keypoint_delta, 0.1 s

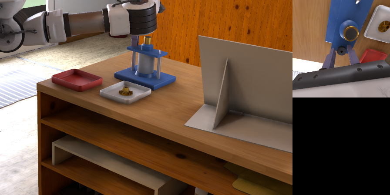R -6 476 1696, -1 100 0, -13 -1 -99, 35. Base. Camera 608, 3 38 93, 100 -7 0

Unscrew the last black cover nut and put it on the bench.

R500500499526501491474501513 B500500500
